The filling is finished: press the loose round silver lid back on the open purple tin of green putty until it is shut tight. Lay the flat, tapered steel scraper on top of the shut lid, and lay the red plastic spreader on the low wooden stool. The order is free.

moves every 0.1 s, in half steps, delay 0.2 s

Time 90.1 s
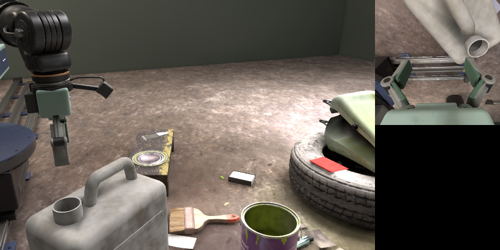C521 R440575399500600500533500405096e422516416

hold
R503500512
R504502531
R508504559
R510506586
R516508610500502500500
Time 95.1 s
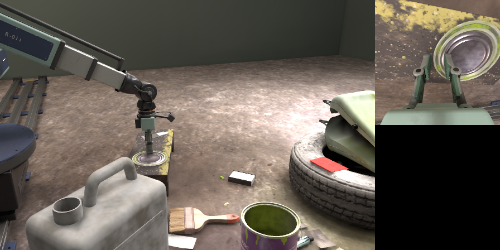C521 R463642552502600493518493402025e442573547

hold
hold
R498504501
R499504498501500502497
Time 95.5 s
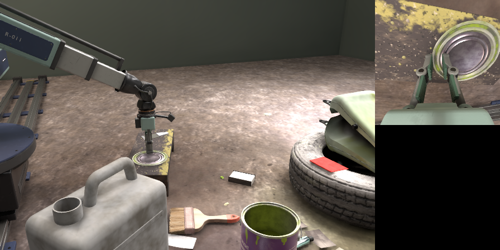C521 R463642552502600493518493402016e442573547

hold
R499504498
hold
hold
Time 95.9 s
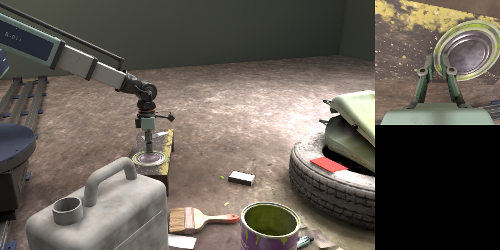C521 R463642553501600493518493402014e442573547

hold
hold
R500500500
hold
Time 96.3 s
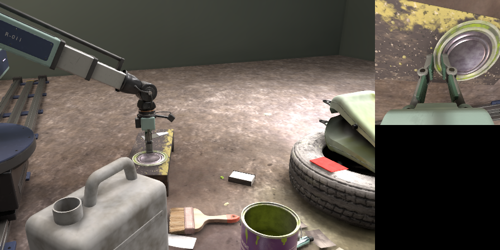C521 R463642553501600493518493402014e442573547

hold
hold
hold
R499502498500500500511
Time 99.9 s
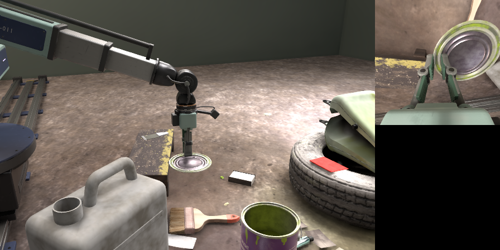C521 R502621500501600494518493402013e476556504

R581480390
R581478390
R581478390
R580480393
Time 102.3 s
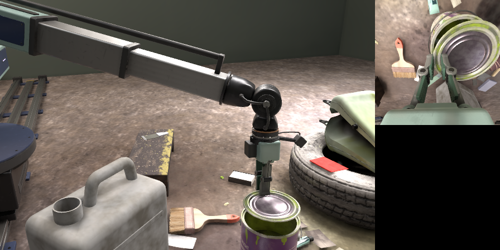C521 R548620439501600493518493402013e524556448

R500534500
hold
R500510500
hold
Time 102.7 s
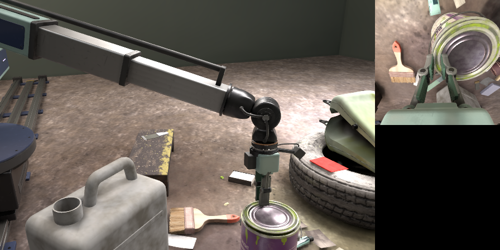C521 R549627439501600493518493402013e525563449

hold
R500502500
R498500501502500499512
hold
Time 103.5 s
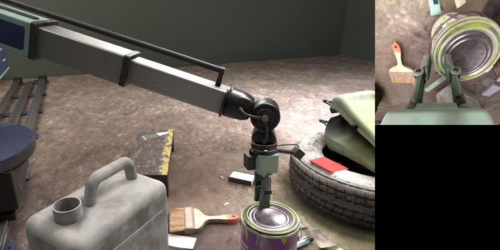C521 R548627439501600493518493402025e524564449

R503472490
R505468470504500500500
R508476450510500503500
R510490432512500502500
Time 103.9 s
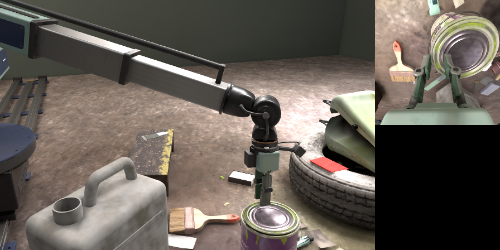C521 R549625438501600493518493402025e524562448

R510504427510500503500
R508518443
R505528464
R502532484
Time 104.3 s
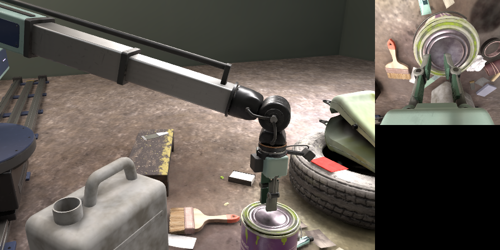C521 R550623428500600499518499402025e527560437

R502532493
R501528497
R500530500
R500534500
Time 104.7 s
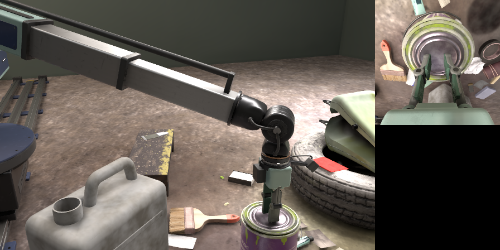C521 R551627425500600500518500402025e528564432

R500538500500500500500
hold
R501538497
hold
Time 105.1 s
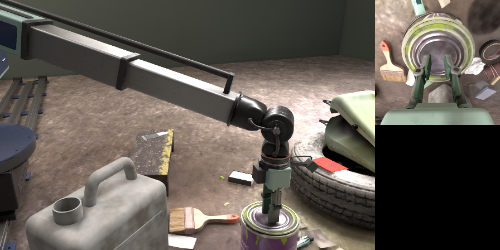C521 R551628425500600500518500402026e528565432

hold
R500518500500500500505
R499498503
R491466516
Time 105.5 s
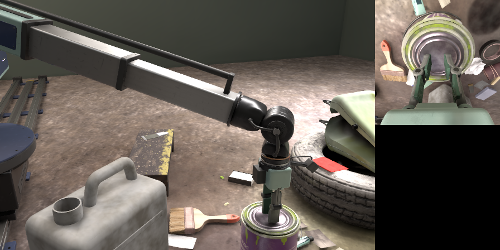C521 R551628425500600500518500402026e528565432

R482438537
R469426568497498499500
R455442598500496500500
R445468616500496500500
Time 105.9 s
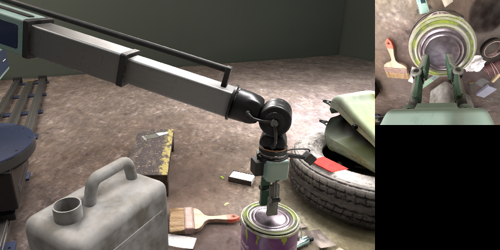C521 R549622428500600500518500402031e527560434

R441486622500496500525
R440496627500494500500
R440500627500494500500
R439502628500494500500
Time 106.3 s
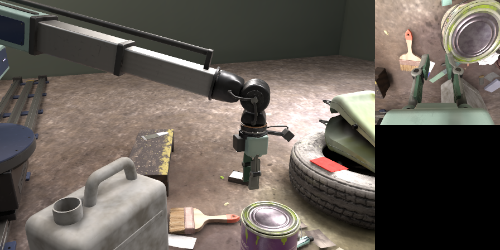C521 R540616447500600500521500402031e518553450

R439502628500494500500
R439504628501494502500
R440502627501494502500
R440504627502494499500
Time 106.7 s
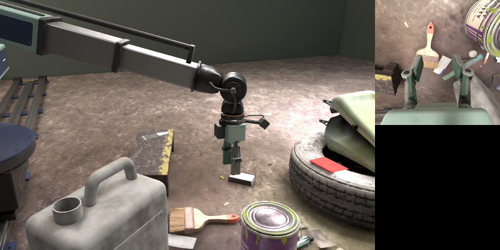C521 R530616468500600499524499403056e507553469

R439504629502494499500
R439504629502494499500
R439504628500494500500
R440504627501494502500
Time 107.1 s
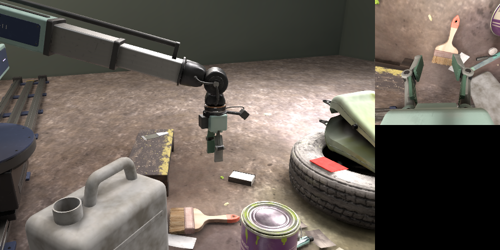C521 R520617490500600500528500404056e497553488

R439504628501492502500
R440504627
R439504628500492500500
R440504627
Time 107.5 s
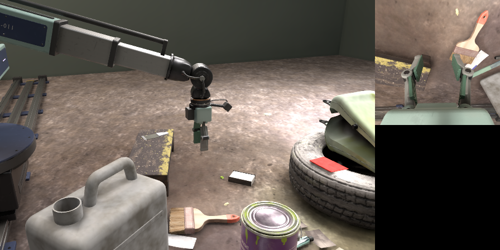C521 R510618511500600500531500405056e487553506

R439504628502494499500
R440504627502494499500
R439506628502492499500
R439506628
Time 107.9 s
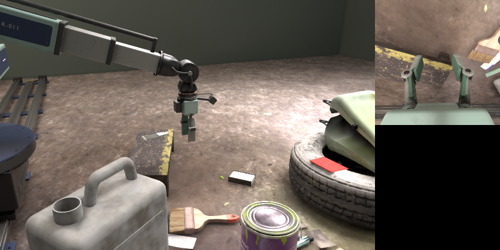C521 R500618532500600500535499406056e478554525

R439506628501494502500
R440504627501494502500
R440504627501494502500
R440504627
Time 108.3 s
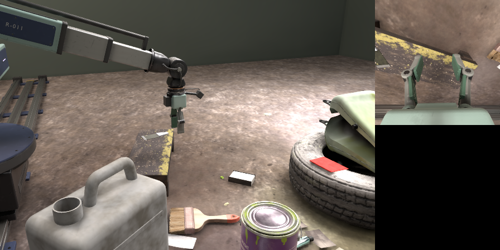C521 R490619553500600500538499407056e468554543

R439504628502494499500
R439506628
R440508627
R444514619501498502500
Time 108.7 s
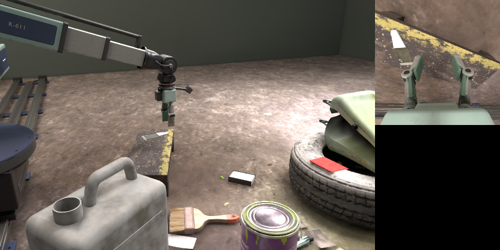C521 R480620575500600500541499409056e460555561

R451522605501498502500
R464532577
R478536547
R489530522
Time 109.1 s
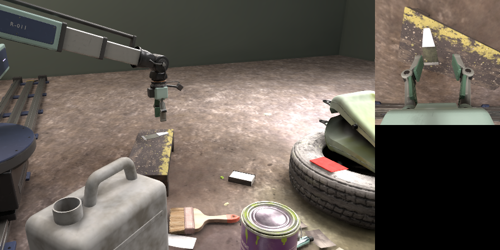C521 R471622594500600500542500409056e452557578

hold
R499506503
hold
hold
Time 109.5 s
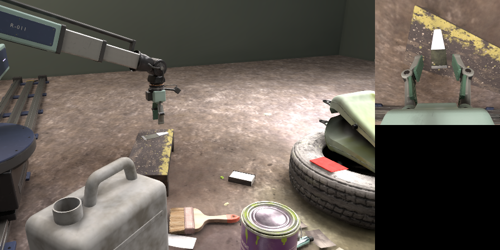C521 R469627598500600500542500409056e450561584

hold
R499512498
R499526496
R499544496
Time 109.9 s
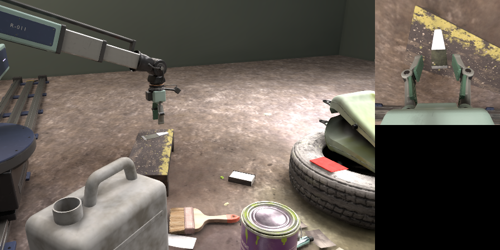C521 R469627598500600500542500409056e450561584

R499554496
R499558498
R499554498
R500544500
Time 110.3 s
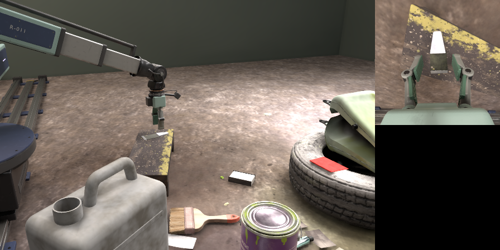C521 R468634597500600500542500409056e450566583

R499534498
hold
R500508500
hold
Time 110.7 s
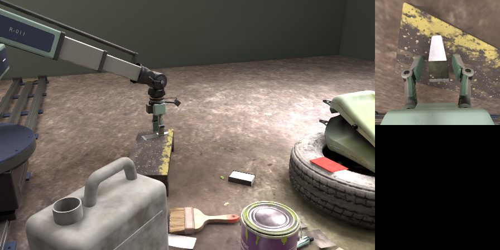C521 R468641597500600500542500409056e450573583

R500502500500498500478
hold
R500500500
hold
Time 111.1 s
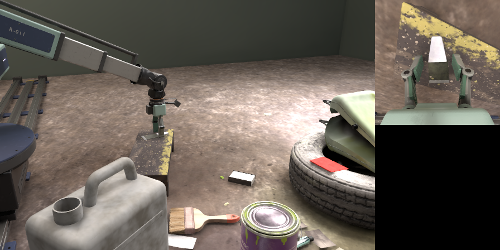C521 R468642597500600500543500410056e450574583

hold
hold
R500500500500500500497
hold
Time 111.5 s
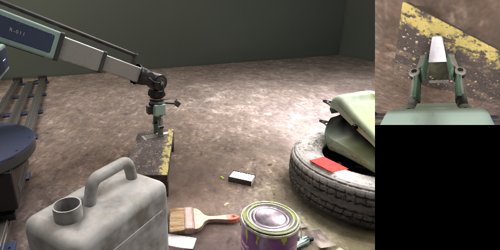C521 R468642597500600500543500410037e450574583

hold
R500482500
R503464497
R513442480
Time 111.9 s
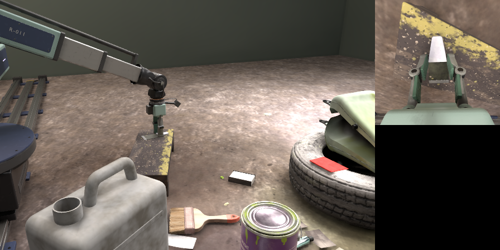C521 R468642597500600500543500410037e450574583

R527434459
R546438432
R560450412
R569464397
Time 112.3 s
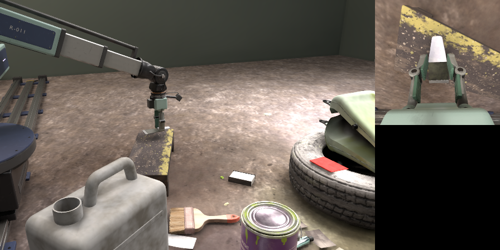C521 R471633593500600500543500410037e452568581

R574474393
R575478391
R575478391
R575478391
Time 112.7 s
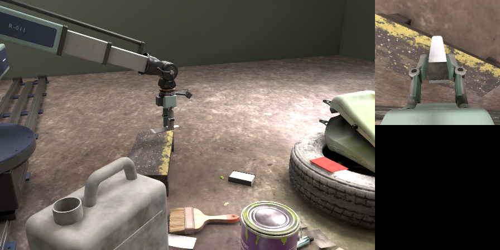C521 R482627577500600500543501410037e461561567

R575478391499502498500
R575480391
R575478391
R575478391
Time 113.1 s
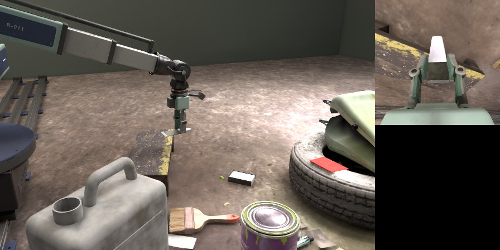C521 R495623559500600501543501410037e472558552

R574478389
R574480389
R575480391
R570480399
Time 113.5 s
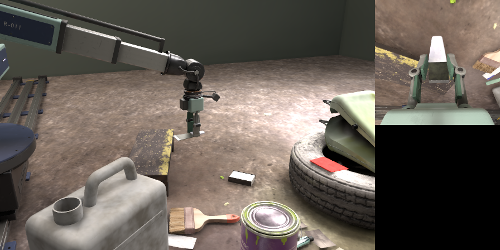C521 R507619540500600501542500409037e483555536

R563482408
R550486426
R538490444
R524494467
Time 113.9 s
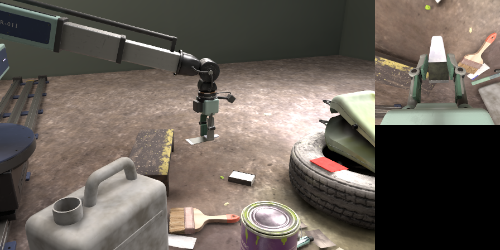C521 R519616524500600500542500409037e494553521

R511496485
hold
hold
hold
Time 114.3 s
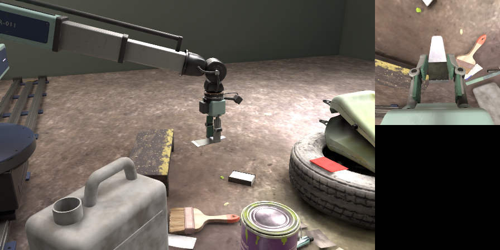C521 R523615518500600500543500409037e499552515

hold
B500495500
B500486500
B500475500
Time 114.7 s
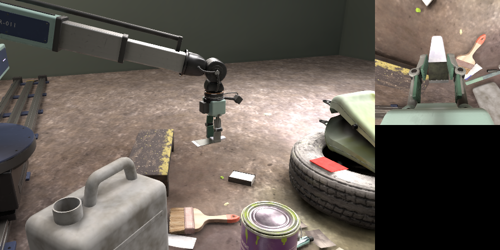C521 R523615518500600500542500409037e499552515

B500466500
B500457500
B499449500
B499443499
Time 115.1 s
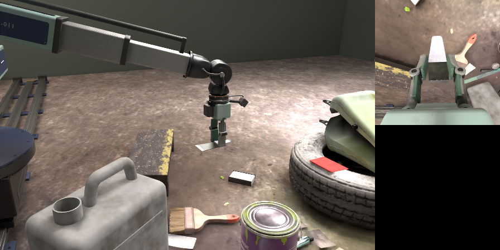C521 R527615507500600500542500409037e502552506

B500438499
B500435500
B500433500
B500433500
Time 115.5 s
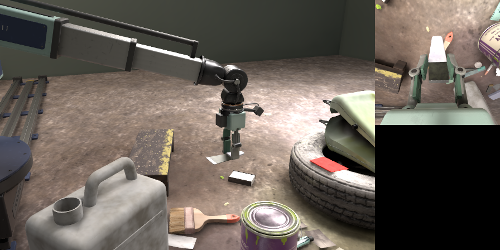C521 R535615482500600500542500409037e509552483

B500433499
B500436499
B499440500
B499446500
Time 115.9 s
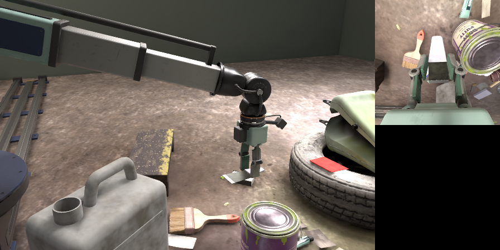C521 R544615454500600500542500409037e519552455

B500453500
B501461500
B500469500
B499478500
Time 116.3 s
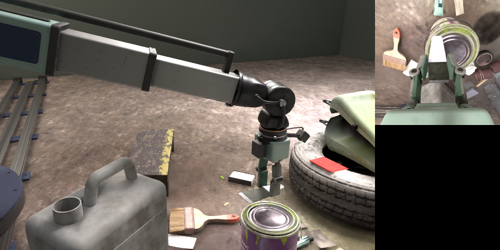C521 R552615433500600500542500409037e527552432

B500489500
hold
hold
R501514502 B500500500
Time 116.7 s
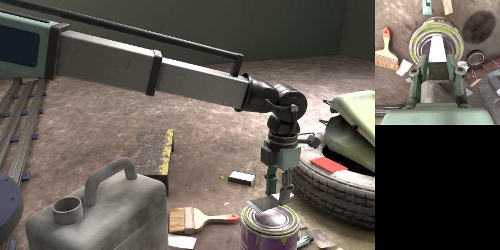C521 R554615425500600500542500409037e530552422

R501530504
R500546504500498500500
R500552504
R499548503
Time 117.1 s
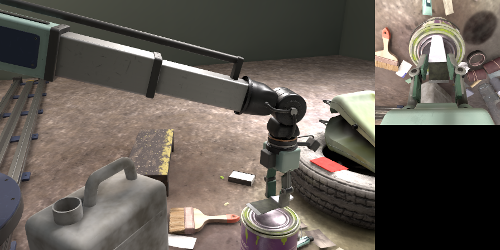C521 R554618426500600500542500409037e530553423

R501538502500500500519
R501522502
R500512500
hold
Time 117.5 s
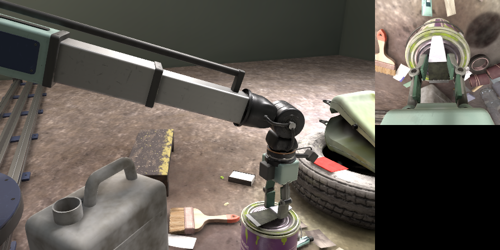C521 R554625426500600500543500410043e530560423

hold
hold
R501480502
R505460507
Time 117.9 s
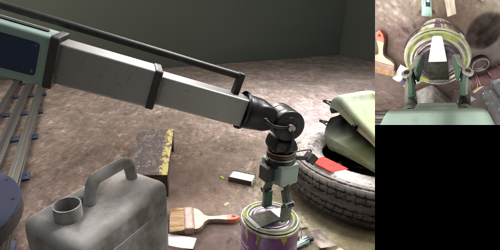C521 R554626426500600500543500410056e530562423

R524444529
R545442555501500497540
R567456583502498495500
R580474599503498492500
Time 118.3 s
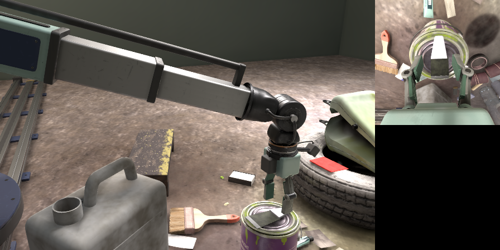C521 R556620428501600500543500410056e531557424

R590488608505500491500
R592494614505500491500
R592496614505500491500
R592496614504498490500
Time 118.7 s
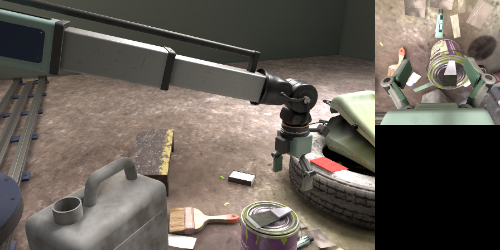C521 R569615445504600502543500410096e542553437

R594496613504498490500
R592496614504500490500
R593496616505500491500
R592498614505500491500
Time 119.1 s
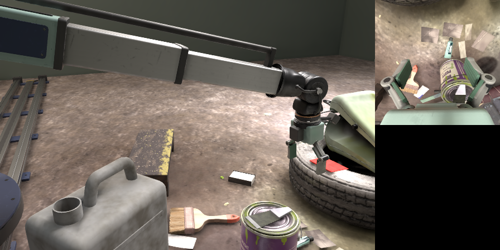C521 R585615464510599504544500410096e554553453

R588504607503498492500
R577514596
R555526569502500495500
R534536542
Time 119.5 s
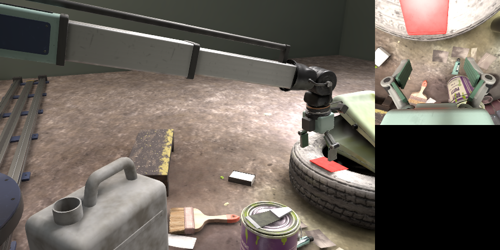C521 R600615482514599507544500410096e567553469

R516530518
hold
hold
hold
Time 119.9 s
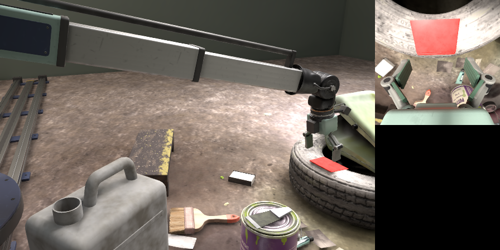C521 R606620490516599507544500410096e574558477

hold
R498512501498500505500
R496524501494500511500
R494538502490500519500
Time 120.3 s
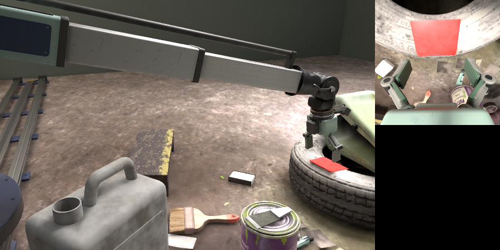C521 R606620490516598507544500410096e574558477

R494544500489500522500
R494546500492500518500
R496542500
R498536501
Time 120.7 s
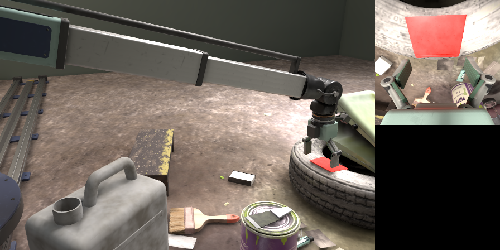C521 R605626490506600503544500410096e578563480

R498528501
hold
hold
hold
